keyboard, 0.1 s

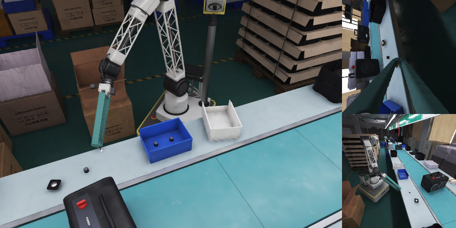R -385 953 842, -11 57 -81, 8 82 57, 2. Camera 972, 0 67 74, 100 1 0

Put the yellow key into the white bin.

> w1 x2
